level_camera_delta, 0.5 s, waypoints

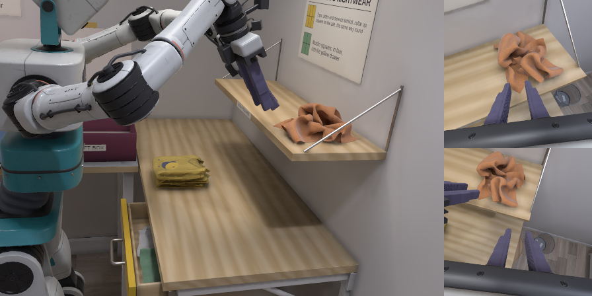R 115 247 949, 46 86 19, 38 0 -92, 30. L 165 296 1136, 67 75 1, 1 0 -100, 31. Base. Camera 1504, 3 36 93, 100 -9 0

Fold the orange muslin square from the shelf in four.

R500500500 L530539501500500500500 B500500500
